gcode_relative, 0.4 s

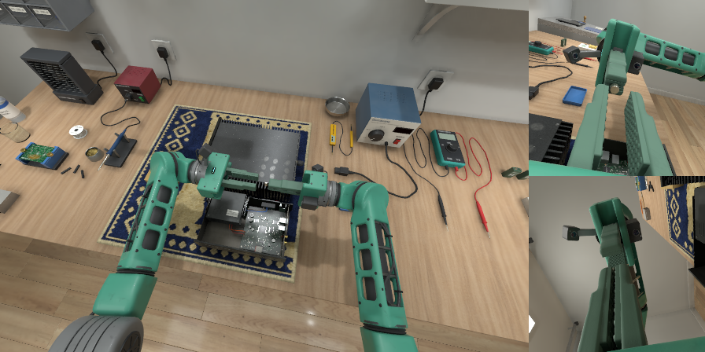R 515 51 214, 1 100 -3, 0 -3 -100, 2. L 514 71 216, -2 -100 0, -100 2 0, 18. Base. Head 10 60. Camera 265 12 692, 49 9 -87, 18 -98 0

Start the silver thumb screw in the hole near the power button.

T1 G91 G1 X-1.5 Y1.6 Z1.1 A0.4 B-0.2 C-0.5 S0.0
